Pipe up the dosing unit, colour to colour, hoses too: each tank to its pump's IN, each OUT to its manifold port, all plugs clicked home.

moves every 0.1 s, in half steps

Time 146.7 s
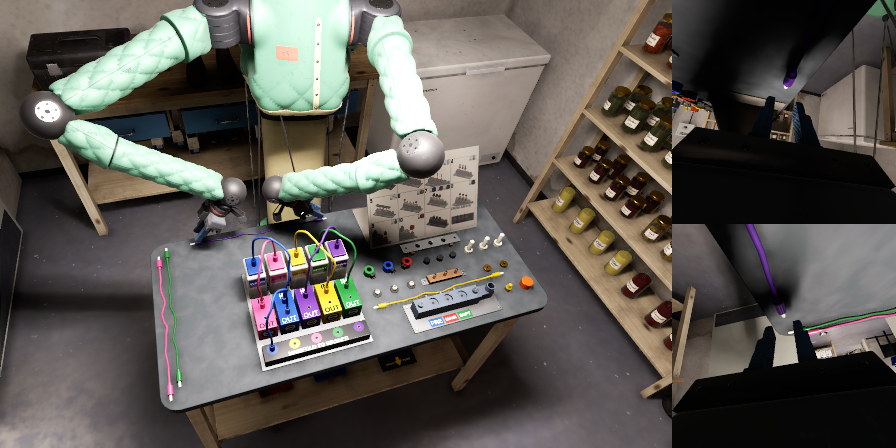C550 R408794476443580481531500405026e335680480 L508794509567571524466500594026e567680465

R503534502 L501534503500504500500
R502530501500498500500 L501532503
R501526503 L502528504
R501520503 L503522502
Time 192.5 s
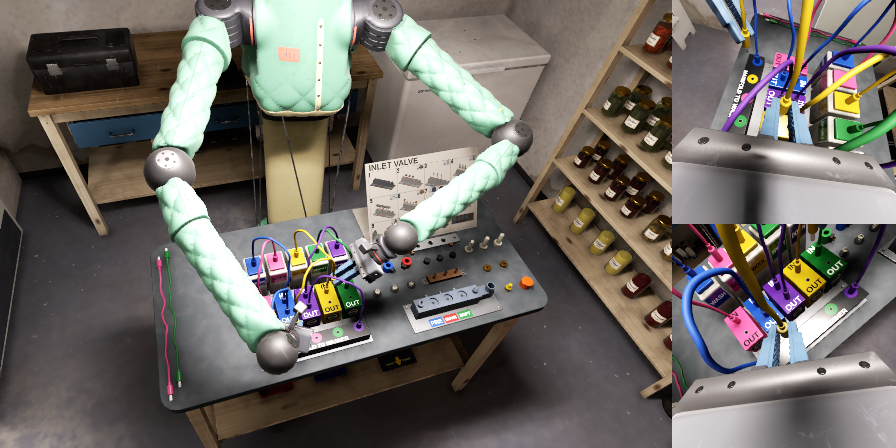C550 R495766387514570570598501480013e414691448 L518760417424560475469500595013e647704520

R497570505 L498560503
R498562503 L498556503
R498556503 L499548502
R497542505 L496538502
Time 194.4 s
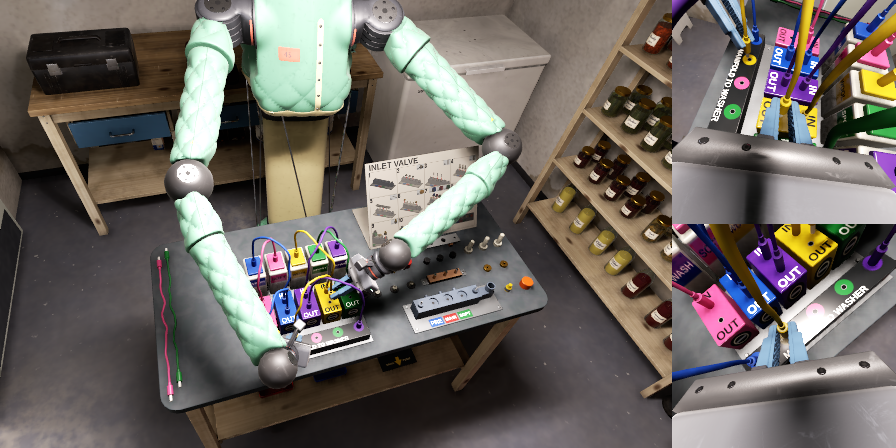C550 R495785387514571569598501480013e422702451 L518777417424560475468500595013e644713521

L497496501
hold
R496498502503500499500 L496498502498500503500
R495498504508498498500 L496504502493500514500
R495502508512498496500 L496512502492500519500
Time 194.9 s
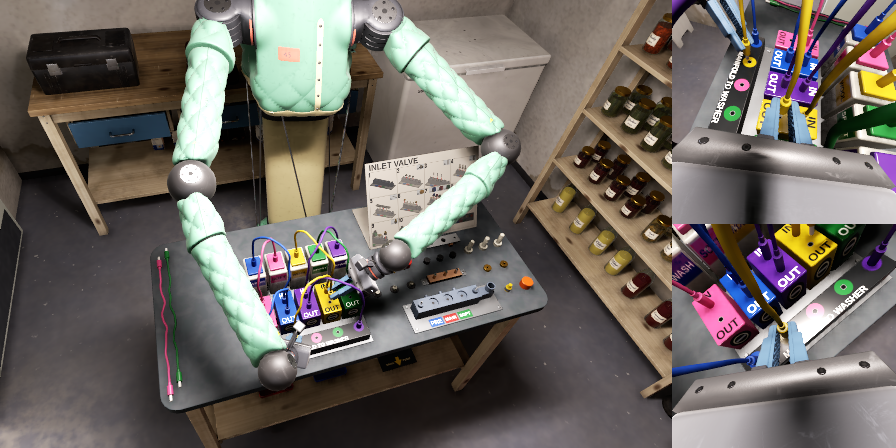C550 R495786387514569571598500480013e425703451 L517777417422557474469501595013e643716523

R496504509508500498500 L499514502494500513500
R495506508 L497508501
R494506506 L496506502
R494508506 L496508502
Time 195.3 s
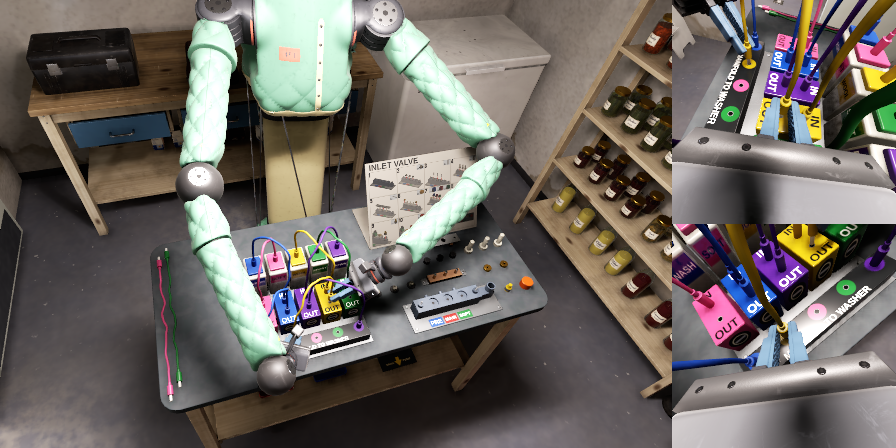C550 R494787387515566574598501480013e428705452 L517780417419551472469501595013e642722526

R496508507 L496510502
R497508508 L499508502
L498508503
hold
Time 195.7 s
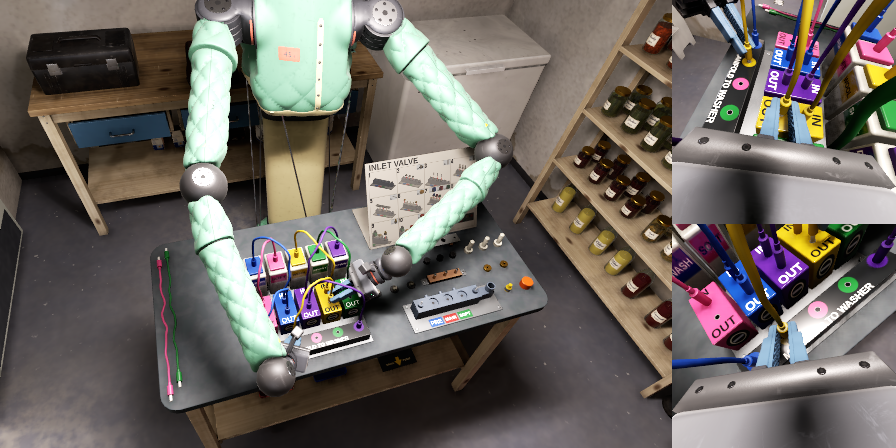C550 R494789387515566574598501480013e431706452 L518782417418551472469502595013e642723526

hold
R497510508 L496512502
R496518509 L496518502
R496522509 L498524503
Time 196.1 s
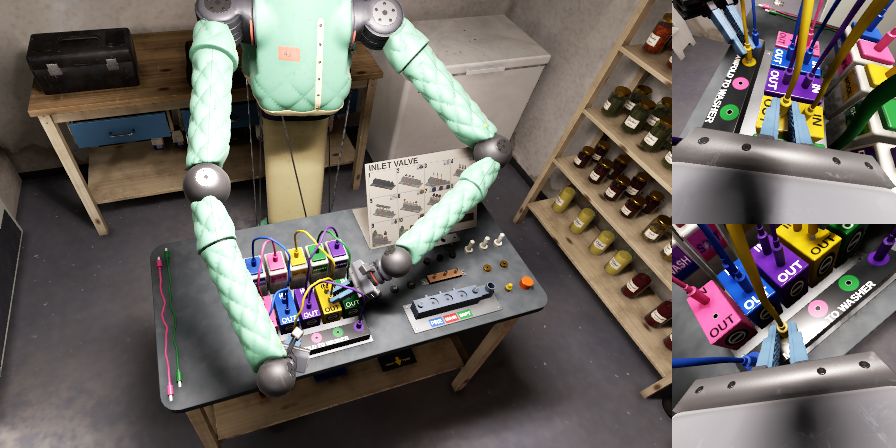C550 R494790387515566574598500480013e433707453 L518782417418550472469502595013e641724527

R496522509 L498526503
R497526512 L498526503
R497530512 L496532502
R496534514 L496536502
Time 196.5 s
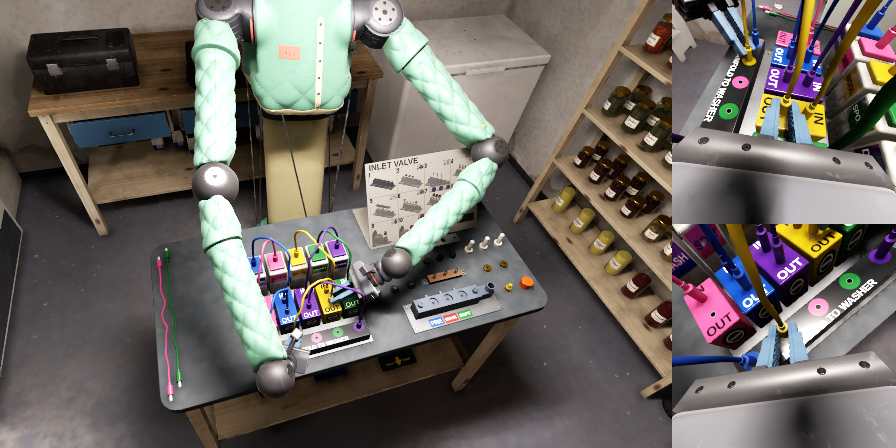C550 R494791387515565574598500480013e438708454 L518783417417549471468502595013e640726527

R496532514499498502500 L496538502
R496534514 L496540502e487504487
R497536515 L496536502e490502486
L498536503e491504489
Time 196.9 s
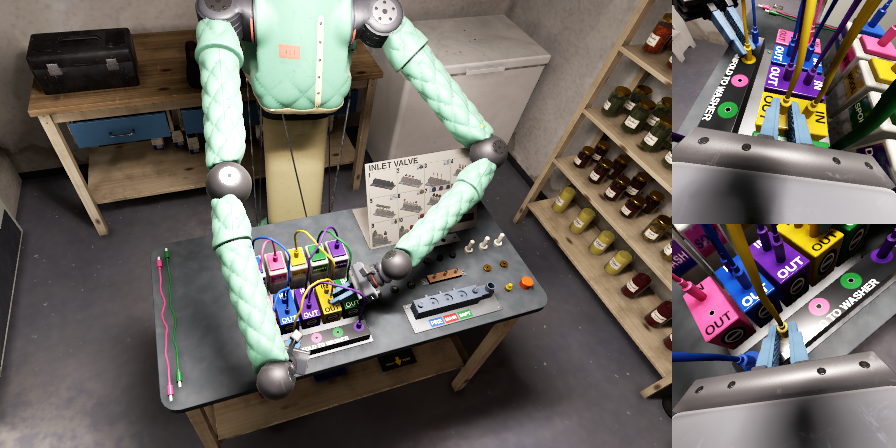C550 R494792387515564575598500481013e445709456 L518785417417548472469502595013e639727527

L496534502e492504490
R496518509 L496520502e496492488
R497502508 L496504502e502484487
R497494508 L496496502e502482487
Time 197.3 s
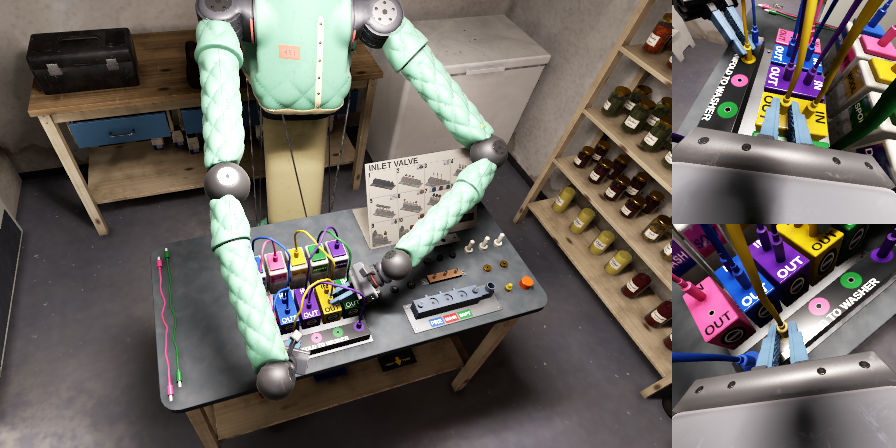C550 R494792387515564575598500481013e443709455 L518785417417549472469501595013e640726527

R497490508 L496492502e500486488
R496488507494502501500 L496490502499498497500
hold
hold
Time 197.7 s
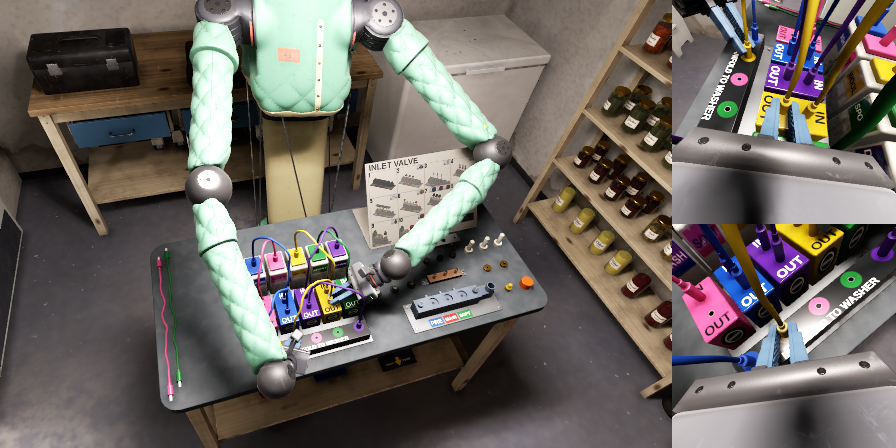C550 R494792387515565575598501480013e433708453 L517785417418551473469501595013e641724526

hold
R495492511 L497494505500500500500
R495492511500500500500
hold
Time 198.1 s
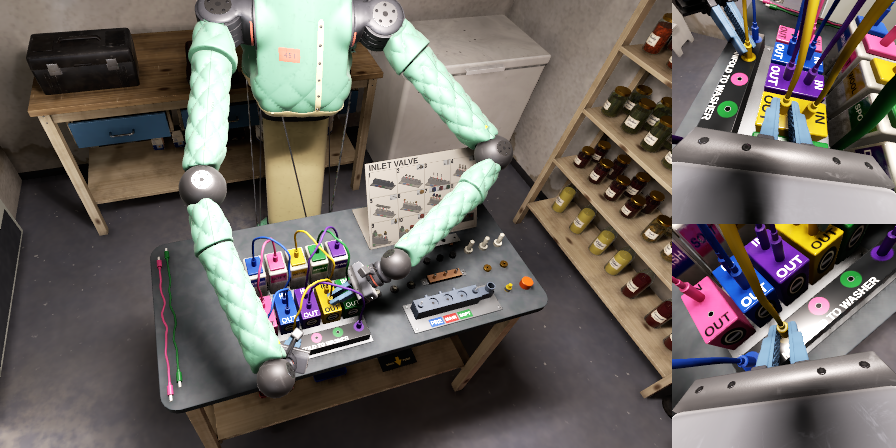C550 R494792387515566574598500480013e430707453 L517785417419551473468501595013e641723526

hold
R495492511500500500510 L498494506500500500510
hold
L497494505
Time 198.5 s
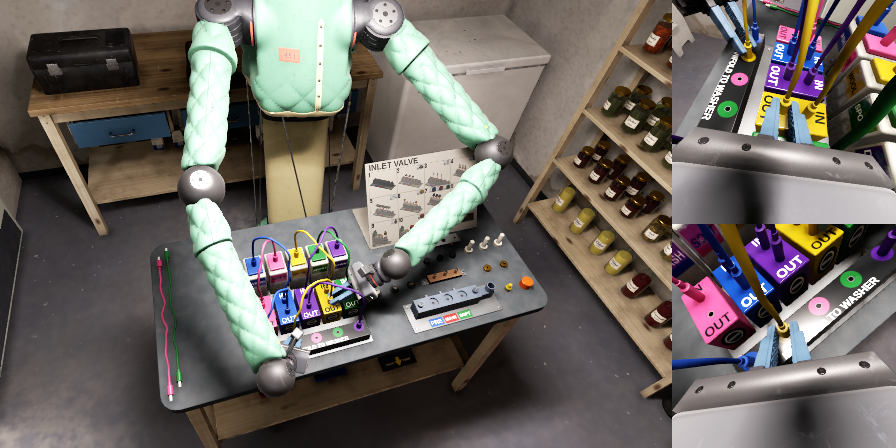C550 R494792387515566574598500480023e429707453 L517784417419551472468501595021e642723526

hold
R496498507
R498488499 L503490499
R498472492 L507474500
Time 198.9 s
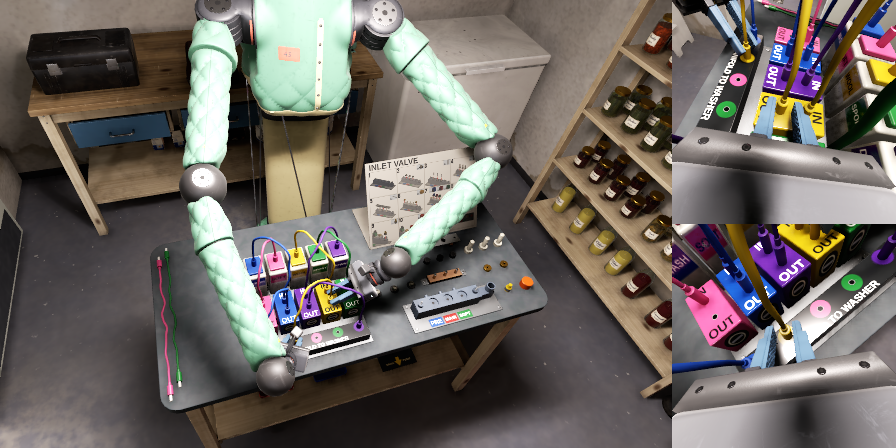C550 R494790387515566574598501480023e431707453 L518783417418551473469501595023e642723526

R497450491 L512452503498500499500
R494434491 L514440507
R491426489498500499500 L515432510
R494430491 L513434509
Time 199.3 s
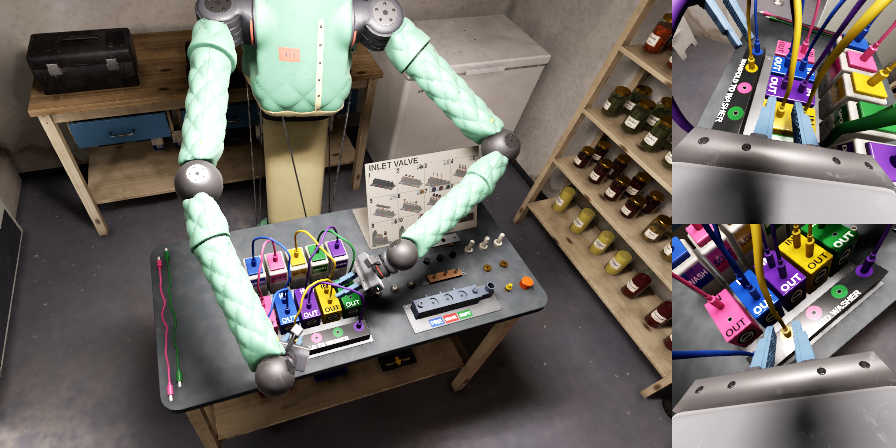C550 R494779384515566574598501480023e428701451 L521773418419551472469501595023e646717528

R492430490 L516436508
R497430491 L516432505
R494432491 L513436506
R496430492 L510436507
